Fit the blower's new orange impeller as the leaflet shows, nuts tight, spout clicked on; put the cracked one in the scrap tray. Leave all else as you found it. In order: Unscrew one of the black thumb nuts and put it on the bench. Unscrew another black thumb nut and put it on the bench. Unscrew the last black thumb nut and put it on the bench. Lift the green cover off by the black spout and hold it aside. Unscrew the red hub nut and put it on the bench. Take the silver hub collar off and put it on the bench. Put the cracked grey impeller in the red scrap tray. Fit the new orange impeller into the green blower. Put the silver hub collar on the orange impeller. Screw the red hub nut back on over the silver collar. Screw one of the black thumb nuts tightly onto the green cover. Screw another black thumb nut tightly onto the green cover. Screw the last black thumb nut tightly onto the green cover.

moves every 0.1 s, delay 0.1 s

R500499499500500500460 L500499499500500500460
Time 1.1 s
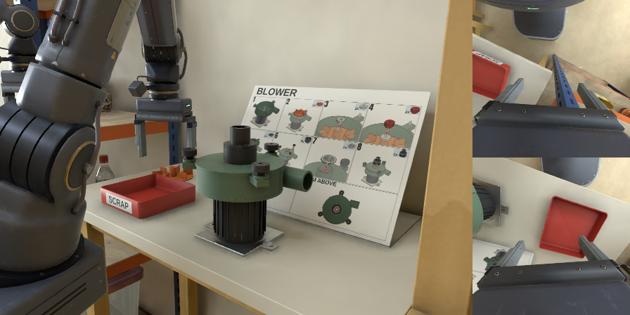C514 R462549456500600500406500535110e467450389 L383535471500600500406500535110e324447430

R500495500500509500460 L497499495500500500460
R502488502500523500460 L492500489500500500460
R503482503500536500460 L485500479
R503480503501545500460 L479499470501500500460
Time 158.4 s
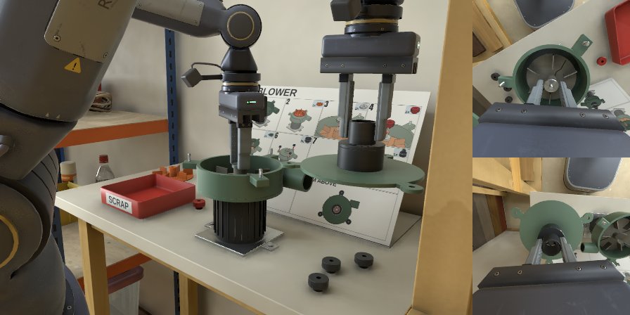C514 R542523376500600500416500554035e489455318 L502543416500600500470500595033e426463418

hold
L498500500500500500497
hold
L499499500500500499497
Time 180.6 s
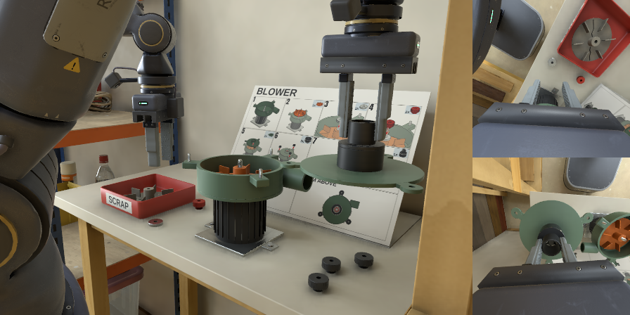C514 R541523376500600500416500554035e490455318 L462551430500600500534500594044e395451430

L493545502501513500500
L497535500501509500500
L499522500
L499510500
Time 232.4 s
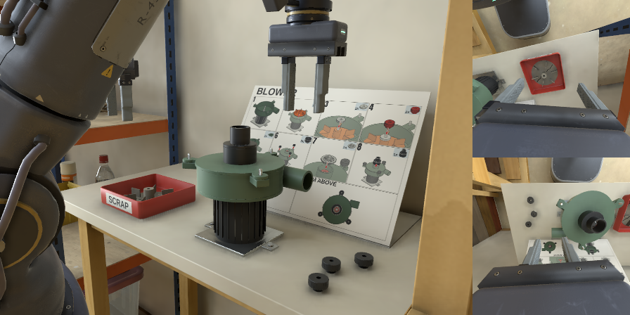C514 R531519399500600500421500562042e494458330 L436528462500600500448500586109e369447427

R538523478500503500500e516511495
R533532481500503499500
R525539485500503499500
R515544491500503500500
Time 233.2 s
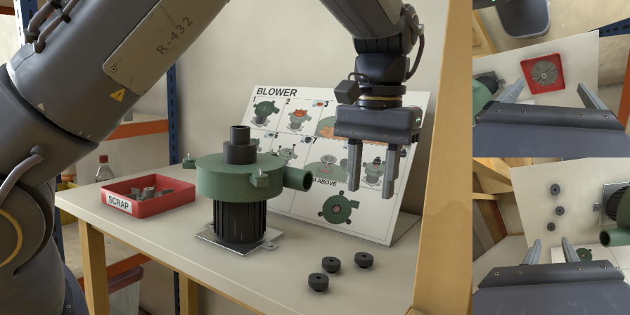C514 R551553388500600500427500569042e506468330 L436528462500600500448500586109e369447427

R499540499500503500500
R499529500e510513503
R499517500
hold
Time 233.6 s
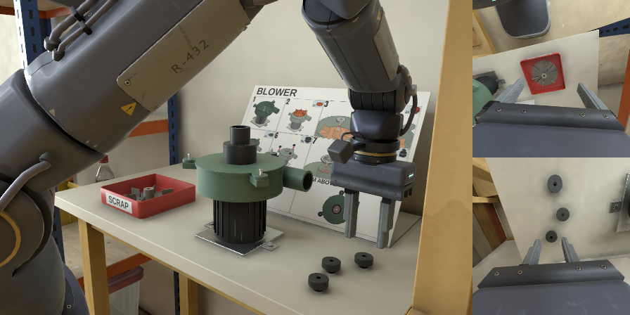C514 R550569388500600500429500571042e511473332 L436528462500600500448500586109e369447427

R499500500
hold
hold
hold
Re495494508
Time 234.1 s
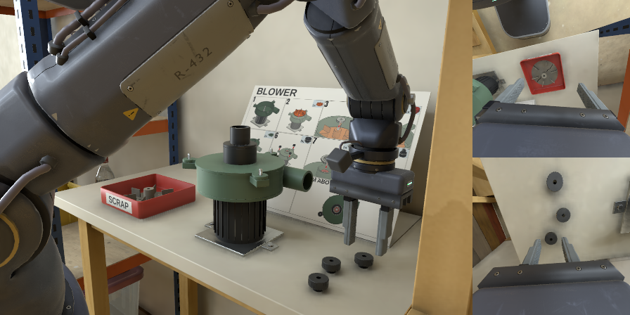C514 R550569388500600500429500571042e511473332 L436528462500600500448500586109e369447427

Re490490515
Re489490516
Re490492515
Re490493516
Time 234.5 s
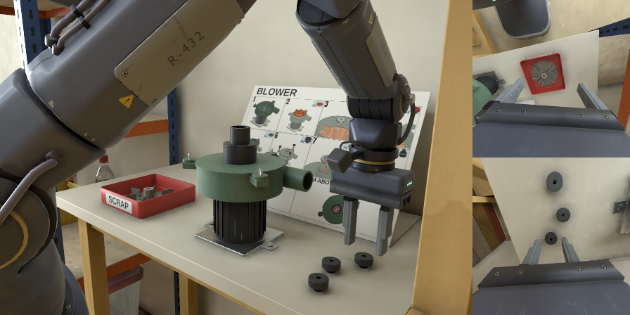C514 R550569388500600500429500571042e506469338 L436528462500600500448500586109e369447427

Re489494516
Re490494516
R500499499
hold
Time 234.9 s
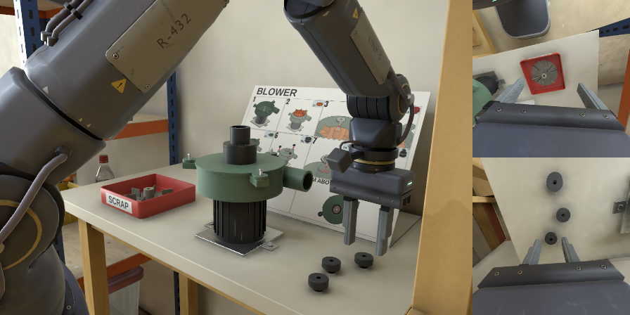C514 R550569388500600500429500571042e503466344 L436528462500600500448500586109e369447427

hold
hold
R499507500
R499515500
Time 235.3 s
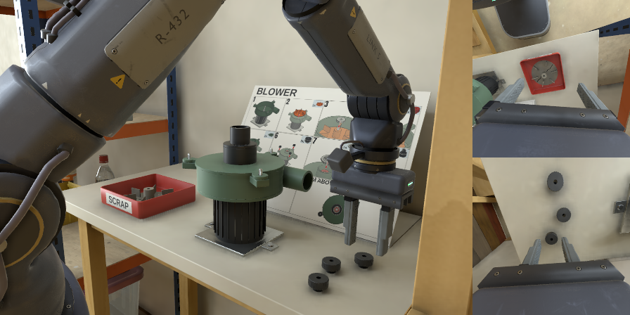C514 R551570388500600500429500571042e503467344 L436528462500600500448500586109e369447427

R499516499
R499512499500500500460
R499507499500500500460
R500501500501500499460
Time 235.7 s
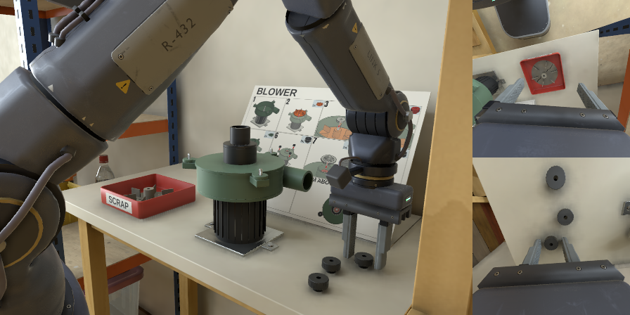C514 R550576388499600500429500571041e505470346 L436528462500600500448500586109e369447427

R499499500501500499465
R499499499500500500500
hold
hold
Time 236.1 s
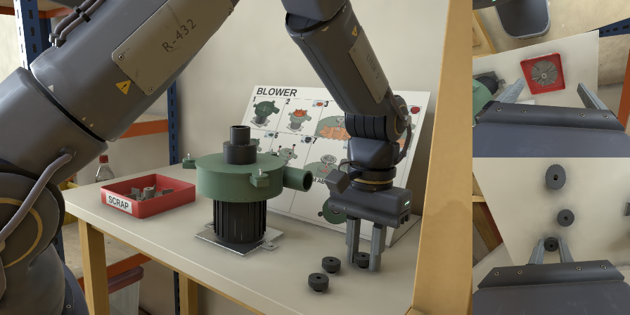C514 R551576388500600500429500571027e505469346 L436528462500600500448500586109e369447427

hold
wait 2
R499489500500497500500
R499477500500491500500
R499465500500474500500
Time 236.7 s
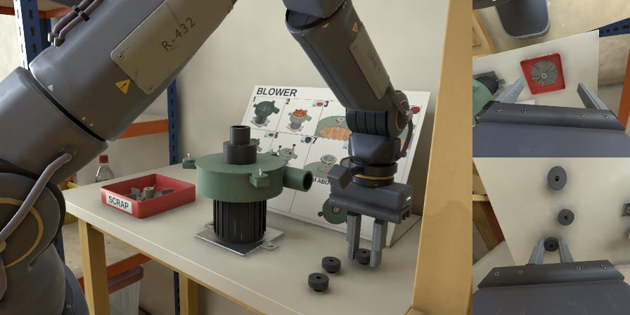C514 R551572388500600500425500566027e504468344 L436528462500600500448500586109e369447427

R499457500500457500500
R498454501500450500500
R496454504500448500500
R491457510500448500500
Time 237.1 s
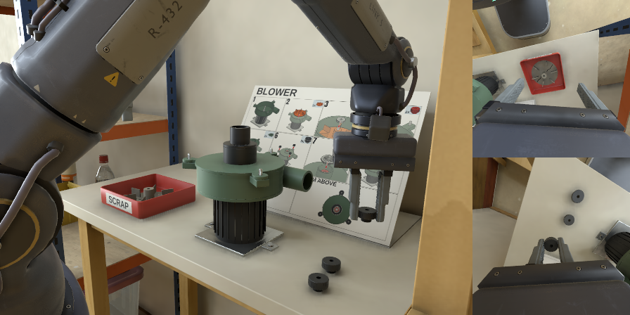C514 R550553389500600500400500501027e500463336 L436528462500600500448500586109e369447427

R486460518500447500500
R481467525500448500500
R477475530500448500500
R473483534500447499500
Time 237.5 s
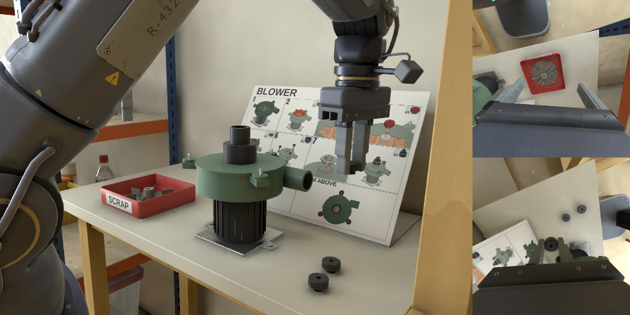C514 R542538400500600500429500429027e499461337 L436528462500600500448500586109e369447427

R471489536500447499500
R471492537500447500500
R472494536500448500500
R472495536500448500500
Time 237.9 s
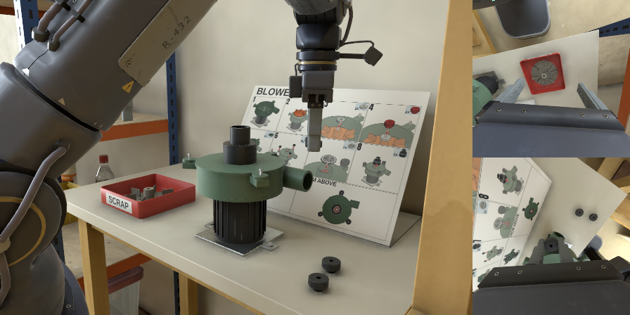C514 R531534416500600500502500400027e500464345 L436528462500600500448500586109e369447427

R471496537500448500500
R472499536501450500500
R476502531501456500500
R484506520500470500500
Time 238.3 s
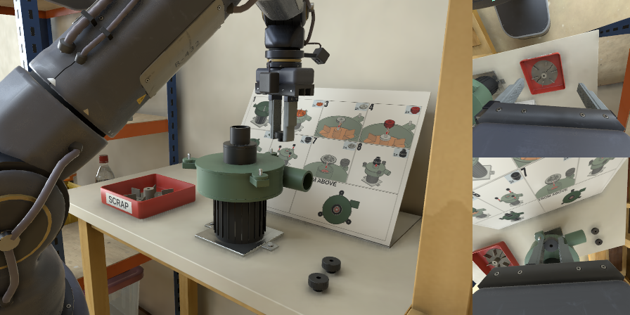C514 R519534432500600500569500428027e501470356 L436528462500600500448500586109e369447427

R493509508500487500500
R497507502501496500500
R499502499
hold
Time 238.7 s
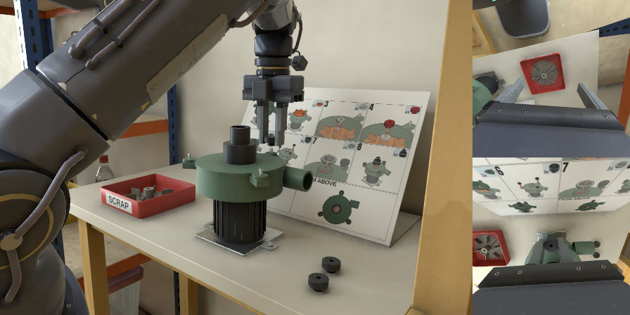C514 R518537434500600500578500437027e502471357 L436528462500600500448500586109e369447427

R500499499500500500500
hold
R500501499
R500502499
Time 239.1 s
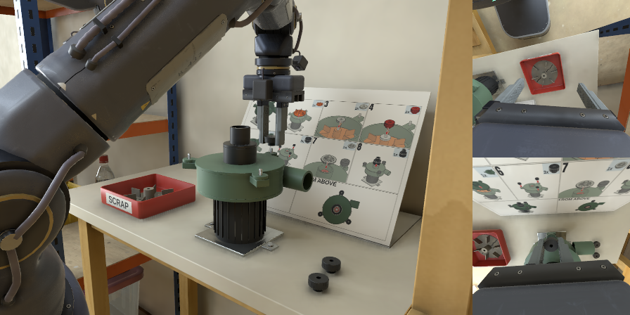C514 R518537434500600500578500437027e502471357 L436528462500600500448500586109e369447427

R499503499
R499504499
R500504499
R500504499500504500500
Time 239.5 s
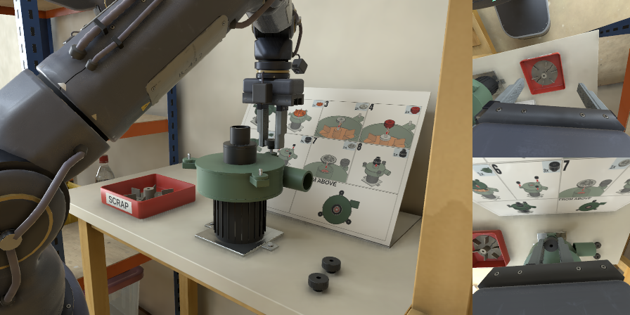C514 R518539434500600500578500437027e502472358 L436528462500600500448500586109e369447427

R500503499500523500500
R500500500500544500500
R500500500500554500500
R500500499500556500500
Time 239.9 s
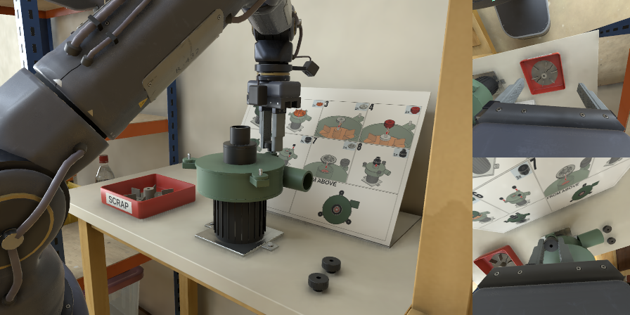C514 R518539434500600500533500406027e500470358 L436528462500600500448500586109e369447427

R500500499500557500500
R500500499500556500500
R500500499500556500500
R500500499500555500500
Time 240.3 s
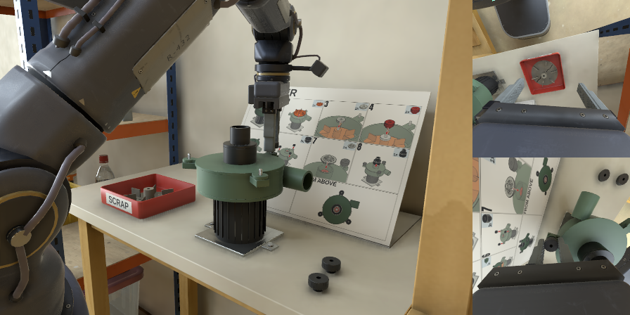C514 R518539434500600500451500413027e496467360 L436528462500600500448500586109e369447427

R500500499500556500500
R500500499500556500500
R500500499500556500500
R500500499500555500500
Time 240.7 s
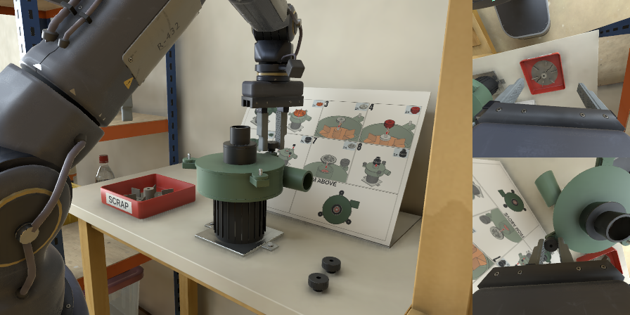C514 R518539434500600500402500480027e491464362 L436528462500600500448500586109e369447427

R500500499500554500500
R500500499500555500500
R500500499500555500500
R499500499500556500500
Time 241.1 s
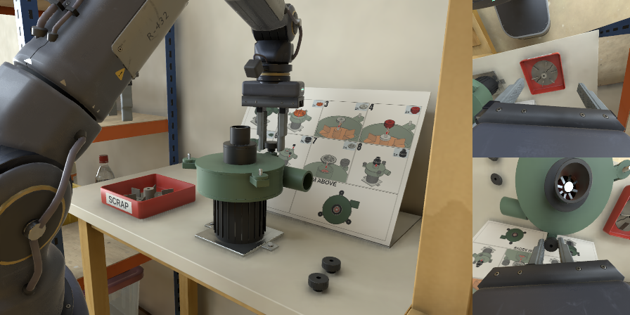C514 R518539434500600500419500559027e487462364 L436528462500600500448500586109e369447427

R499500499500556500500
R499500499500556500500
R499500499500556500500
R499500499500555500500
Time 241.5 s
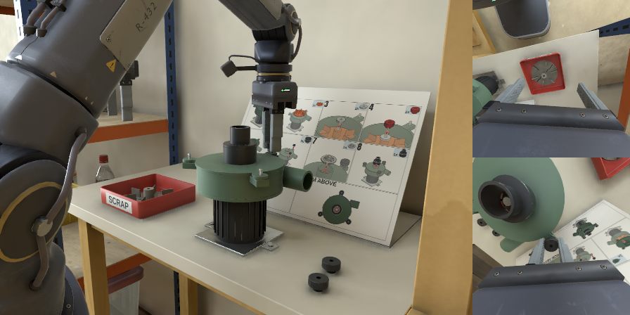C514 R518539434500600500491500600027e482461367 L436528462500600500448500586109e369447427

R499500499500556500500
R499500499500556500500
R499500499500555500500
R499500499500555500500
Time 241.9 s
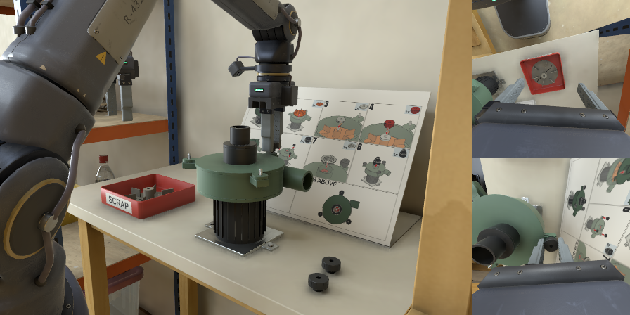C514 R518540434500600500568500573027e477460370 L436528462500600500448500586109e369447427

R499500499500556500500
R499500499500552500500
R499500499500533500500
hold
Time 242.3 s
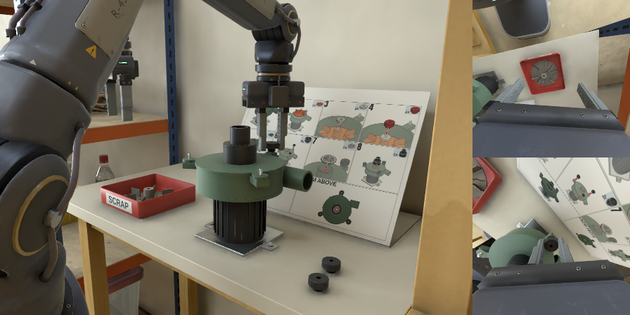C514 R518540434500600500599500511027e472461373 L436528462500600500448500586109e369447427

hold
hold
R500500499500500500510
hold
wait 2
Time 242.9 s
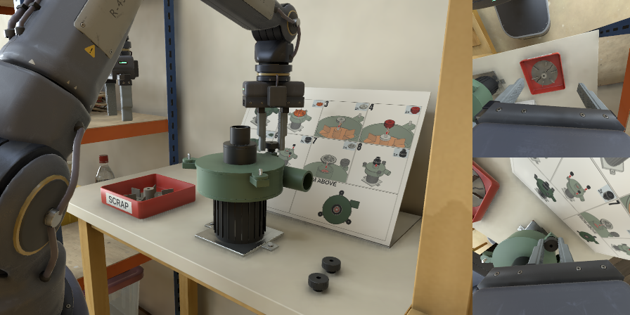C514 R518540434500600500599500510036e472461373 L436528462500600500448500586109e369447427

hold
R499499499
R499499499500487500500
R500499499500465500500
R500499499501450500500
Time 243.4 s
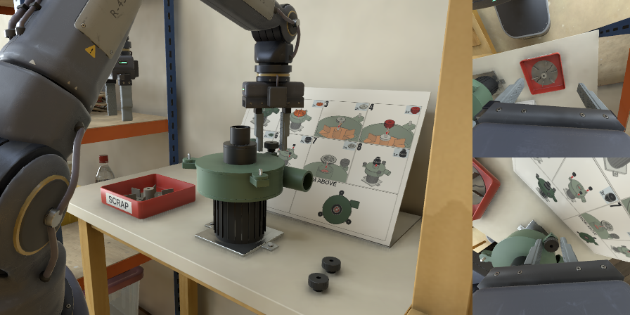C514 R518540434500600500597500525037e474461372 L436528462500600500448500586109e369447427

R500499499501444500500
R500499499500444500500
R500499499500444500500
R500499499500445500500
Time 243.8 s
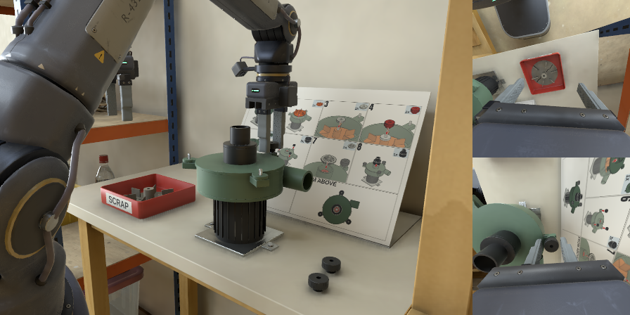C514 R518540434500600500547500588037e479461369 L436528462500600500448500586109e369447427

R499499499500445500500
R499499499500444500500
R499499499500445500500
R500500499500444500500
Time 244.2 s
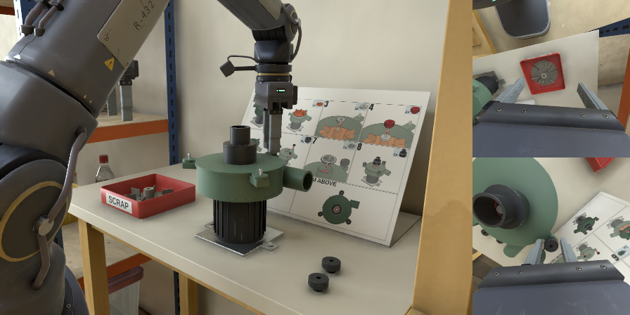C514 R518540434500600500465500594037e484461366 L436528462500600500448500586109e369447427

R500499499500445500500
R500499499500444500500
R499499499500444500500
R499499499500445500500
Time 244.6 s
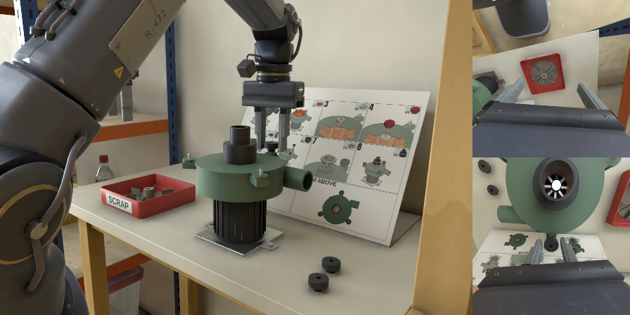C514 R518540434500600500406500535037e489463363 L436528462500600500448500586109e369447427

R499499499500446500500
R500500499500444500500
R500500499500445500500
R500499499500445500500
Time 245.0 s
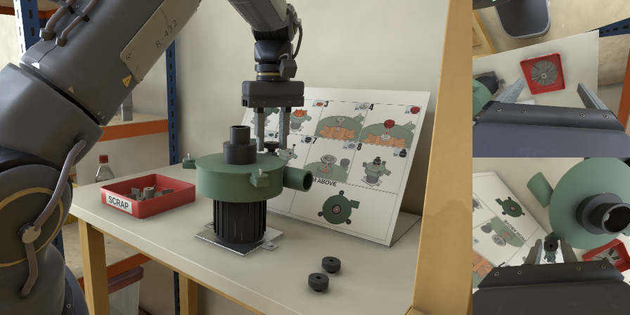C514 R518540434500600500411500454037e493465361 L436528462500600500448500586109e369447427

R499499499500445500500
R499499499500444500500
R499500499500445500500
R500500499501444500500
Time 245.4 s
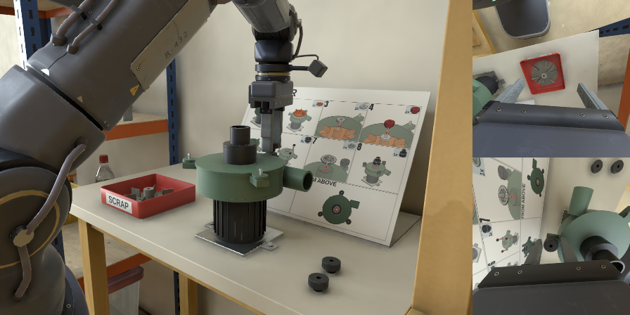C514 R518539434500600500476500403037e497468360 L436528462500600500448500586109e369447427

R500499499501445500500
R499499499500445500500
R499499499500445500500e511510498
R500499500500457500464
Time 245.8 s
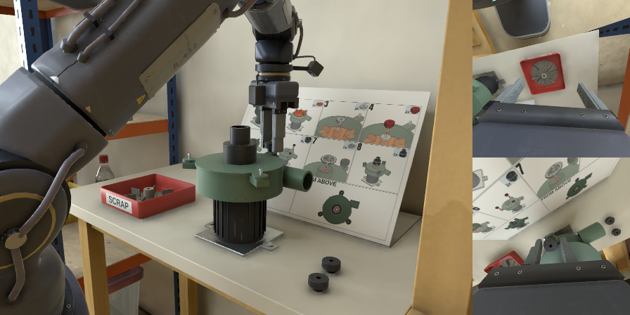C514 R518539434500600500556500417037e501471358 L436528462500600500448500586109e369447427

R500499499500479500500
hold
hold
hold
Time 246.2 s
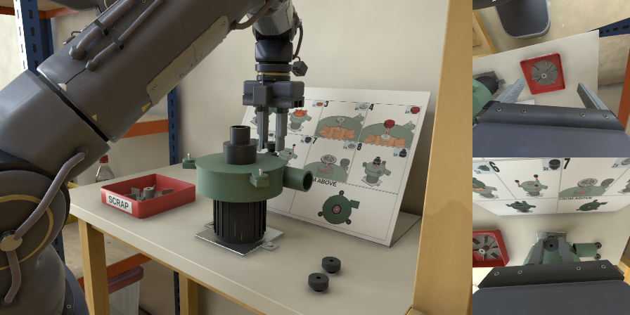C514 R518539434500600500578500437027e502472358 L436528462500600500448500586109e369447427

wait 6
R500499498
hold
hold
R500500498500524499500
R500500498500547500500
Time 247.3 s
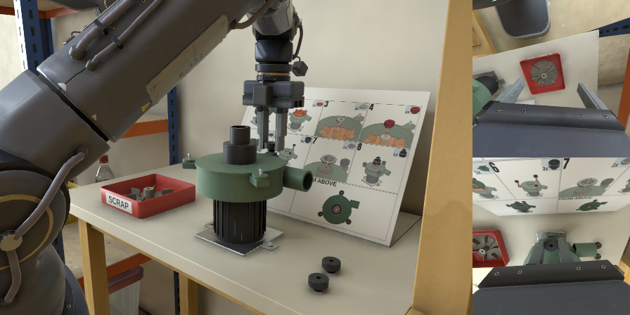C514 R518539434500600500568500427027e501471358 L436528462500600500448500586109e369447427

R500500498500555500500
R500500498500556500500
R501500498500556500500
R501500498500557500500
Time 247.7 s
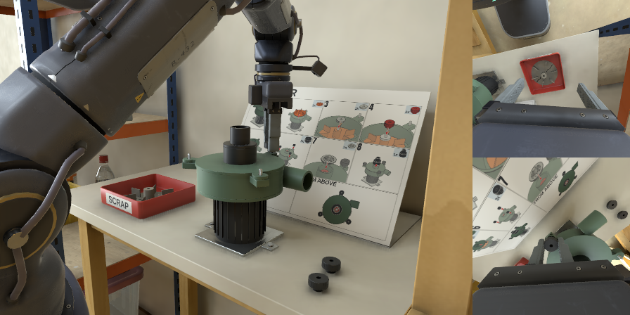C514 R518539434500600500492500400027e498468359 L436528462500600500448500586109e369447427

R501500498500557500500
R501500498500557500500
R500500498500556500500
R500500498500557500500
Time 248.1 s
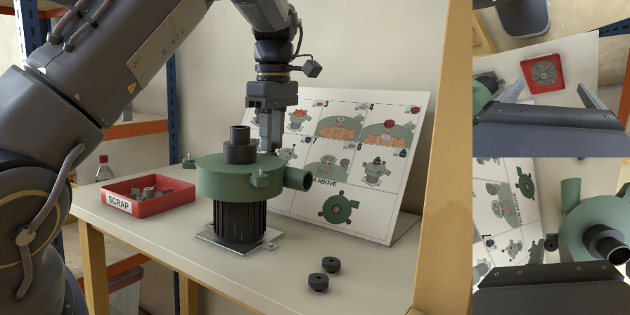C514 R518539434500600501420500441027e493465361 L436528462500600500448500586109e369447427

R500500498500556500500
R500500498500557500500
R500500498500557500500
R500500498499556500500
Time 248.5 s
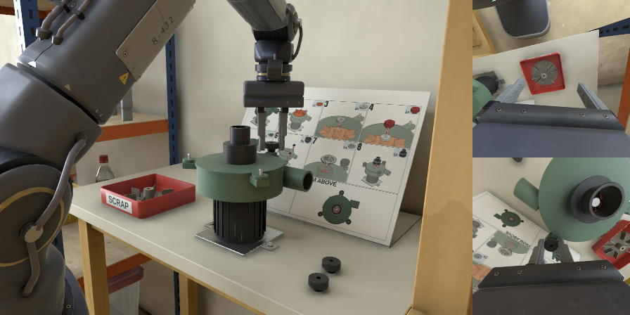C514 R518539434500600501402500521027e489463363 L436528462500600500448500586109e369447427

R500500498499556500500
R500500498500556500500
R500500498500556500500
R500500498500555500500
